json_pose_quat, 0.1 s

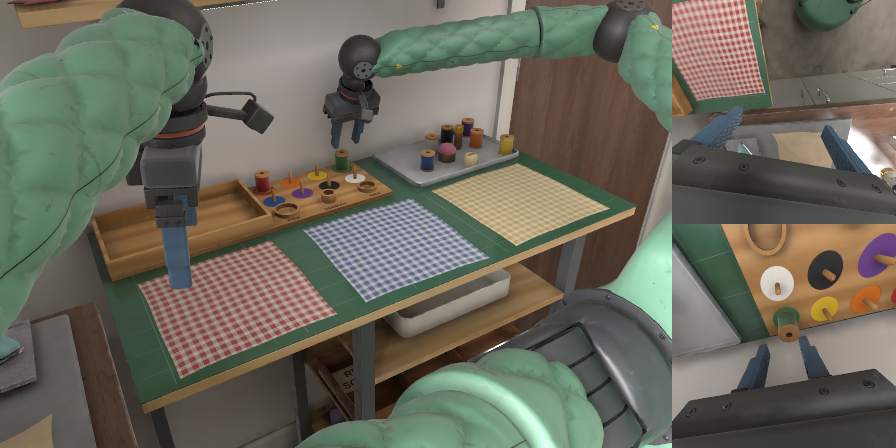R 875 -12 83, 34 -1 -94, 2 100 0, 42. L 378 471 253, 3 7 -100, -94 34 0, 110. Base. Camera -142 564 574, 75 -40 -52, -49 -87 -4
{"right": {"position": [0.875, -0.012, 0.083], "rotation": [0.175, 0.012, 0.985, -0.001], "gripper": 0.042}, "left": {"position": [0.378, 0.471, 0.253], "rotation": [0.032, -0.575, 0.817, 0.023], "gripper": 0.110}, "base": [0.000, 0.000, 0.000]}

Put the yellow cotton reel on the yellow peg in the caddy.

{"right": {"position": [0.863, -0.052, 0.094], "rotation": [0.174, 0.012, 0.985, 0.000]}, "left": {"position": [0.378, 0.469, 0.253]}}
